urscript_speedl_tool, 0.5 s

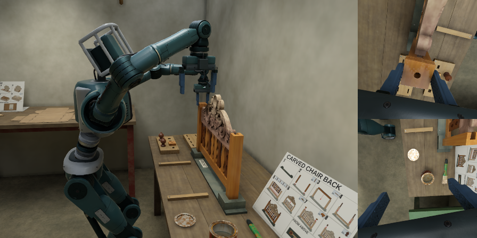R 72 157 971, 0 100 0, 94 0 35, 110. L 155 352 1648, 0 100 0, -98 0 -18, 49. Base. Camera 1419, 1 27 96, 100 -2 0

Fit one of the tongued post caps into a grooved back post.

speedl(in_tool([0.000, 0.000, 0.000, 0.00, 0.00, 0.00]), a=5) # right
rq_move(0) # right
speedl(in_tool([0.000, 0.000, 0.001, 0.00, 0.00, 0.00]), a=5) # left
rq_move(111) # left
set_base([0.000, 0.000, 0.000])
